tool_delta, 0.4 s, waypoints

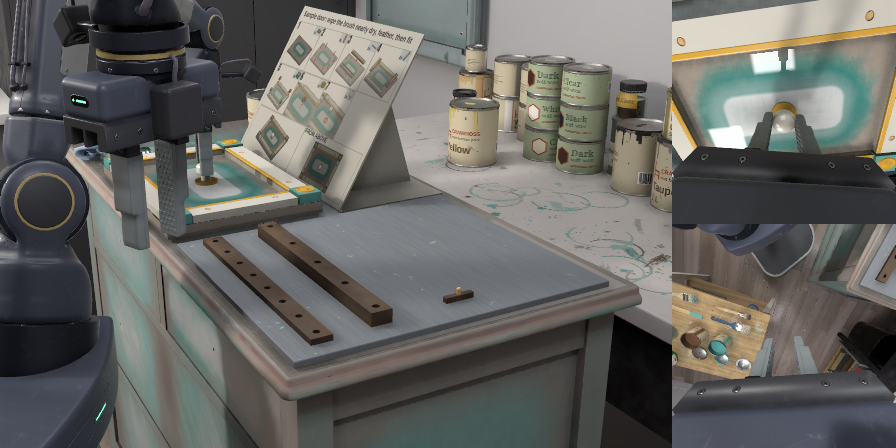R -141 243 658, -1 100 0, 62 0 78, 26. L -220 428 1445, 0 100 0, 27 -1 -96, 30. Base. Camera 480, 0 35 94, 100 1 0

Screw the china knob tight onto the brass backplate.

R500500500500500500500 L500500500500500523470 B500500500
